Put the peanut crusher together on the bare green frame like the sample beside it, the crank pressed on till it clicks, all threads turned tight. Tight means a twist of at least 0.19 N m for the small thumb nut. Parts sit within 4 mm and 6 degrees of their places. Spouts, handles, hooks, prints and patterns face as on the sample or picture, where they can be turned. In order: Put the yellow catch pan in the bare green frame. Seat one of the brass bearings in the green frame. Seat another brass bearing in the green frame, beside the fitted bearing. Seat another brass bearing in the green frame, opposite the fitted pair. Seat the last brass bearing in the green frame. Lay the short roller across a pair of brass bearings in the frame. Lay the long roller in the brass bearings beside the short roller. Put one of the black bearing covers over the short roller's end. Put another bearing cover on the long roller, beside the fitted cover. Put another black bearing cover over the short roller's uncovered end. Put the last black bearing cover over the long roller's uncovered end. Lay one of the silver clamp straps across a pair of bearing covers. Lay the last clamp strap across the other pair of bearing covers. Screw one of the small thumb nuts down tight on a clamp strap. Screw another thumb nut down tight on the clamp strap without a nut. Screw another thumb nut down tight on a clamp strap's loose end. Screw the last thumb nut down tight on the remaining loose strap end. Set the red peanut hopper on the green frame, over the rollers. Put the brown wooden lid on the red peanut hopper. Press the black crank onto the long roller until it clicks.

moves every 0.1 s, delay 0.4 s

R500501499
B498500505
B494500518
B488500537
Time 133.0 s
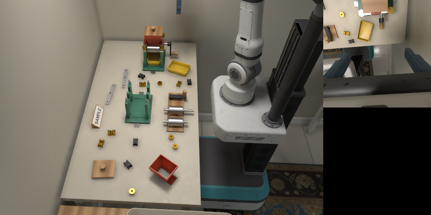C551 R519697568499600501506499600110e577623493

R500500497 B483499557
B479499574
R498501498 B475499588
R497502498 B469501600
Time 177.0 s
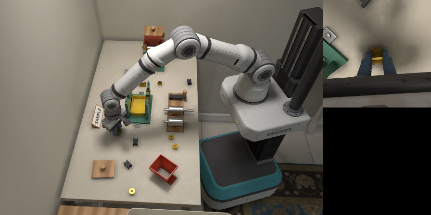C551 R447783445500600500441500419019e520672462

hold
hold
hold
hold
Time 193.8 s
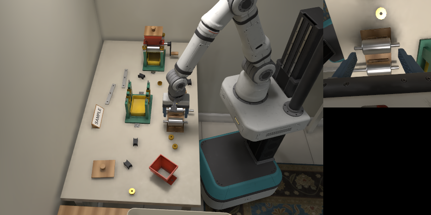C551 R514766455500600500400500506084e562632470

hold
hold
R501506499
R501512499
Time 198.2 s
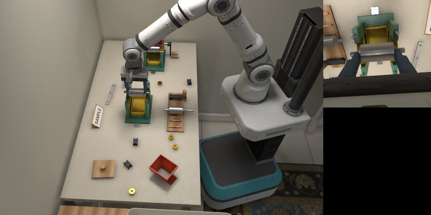C551 R470746476500600500400500506067e548639480

hold
hold
R500500498
hold
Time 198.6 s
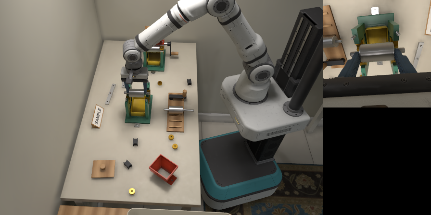C551 R470747475500600500400500506067e548639480

hold
hold
R499502499
R499506499
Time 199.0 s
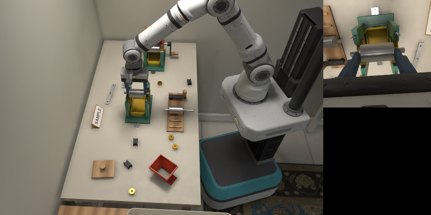C551 R470747475500600500400500506067e548639480

R500509499
R500509499
R501510499
R500511499
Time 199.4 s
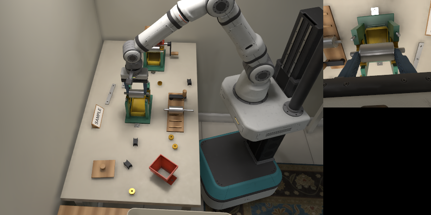C551 R470749475500600500400500506067e547639479

R500511499
R500509499
R500507498
R499506498
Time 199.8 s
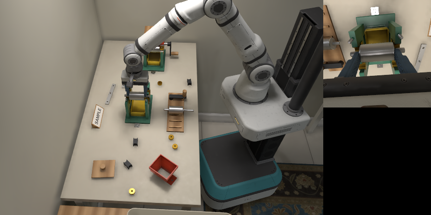C551 R470753475500600500400500506067e545641479

hold
R500502499
hold
hold
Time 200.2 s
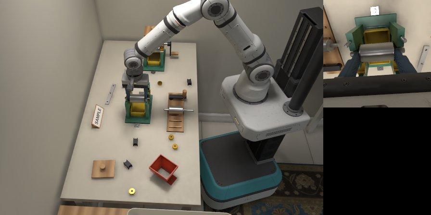C551 R470756475500600500400500506068e543642479

R499499499
hold
hold
hold
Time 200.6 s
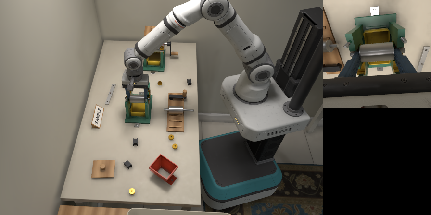C551 R470756475500600500400500506067e543642479

R500501498500500500510
hold
hold
hold
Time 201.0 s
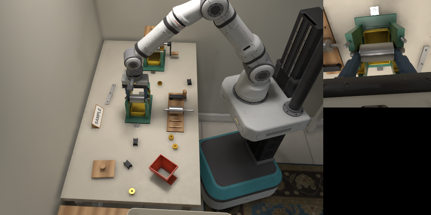C551 R470756475500600500400500506067e543642479

hold
R500499499
R500493499500500500506
R500484499
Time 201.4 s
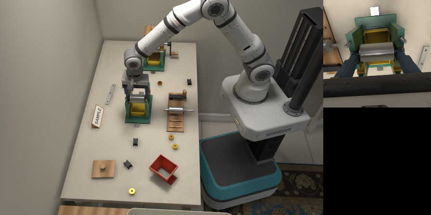C551 R470756475500600500400500506077e543642479

R500477499
R508480498
R521488497
R536498497
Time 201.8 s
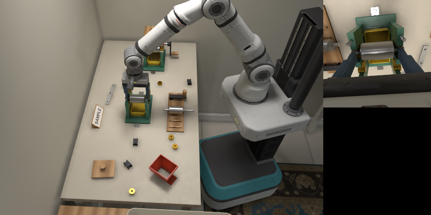C551 R470752475500600500400500506083e545640479

R549506497
R556513496
R558519496
R554526496
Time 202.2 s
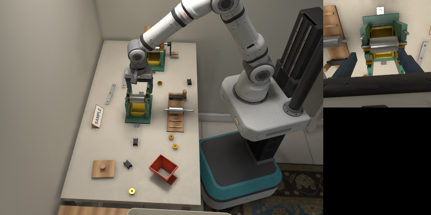C551 R482747475499600500400499506083e554635480

R548531495
R536531496
R523527498
R511521499
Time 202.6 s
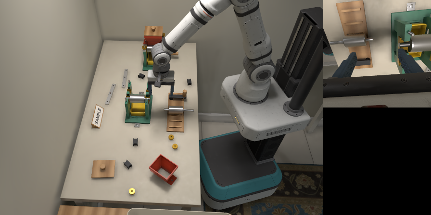C551 R503753474499600500400499506083e566629480

R503514498
R501508498
hold
hold
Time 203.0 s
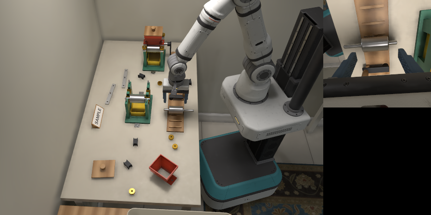C551 R514765473499600500400499506083e565629478

R499502499
R499502499
R499503499
R499507498
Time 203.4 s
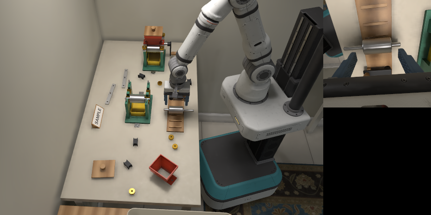C551 R515766473500600500400500506083e564630478

R499513499500500499500
R499517499
R499518499
R500515499
